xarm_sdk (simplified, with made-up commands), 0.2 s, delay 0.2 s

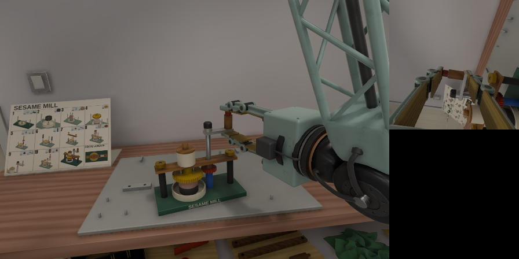R 399 -685 220, 94 34 -1, 0 -2 -100, 59. Base. Camera -128 -547 372, 95 -7 -30, -10 -99 -6
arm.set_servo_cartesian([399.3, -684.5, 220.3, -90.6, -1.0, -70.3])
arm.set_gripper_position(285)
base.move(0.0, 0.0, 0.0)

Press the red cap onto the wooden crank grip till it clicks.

arm.set_servo_cartesian([399.3, -684.5, 217.3, -90.5, -1.0, -70.4])
arm.set_gripper_position(397)
base.move(0.0, 0.1, 0.0)
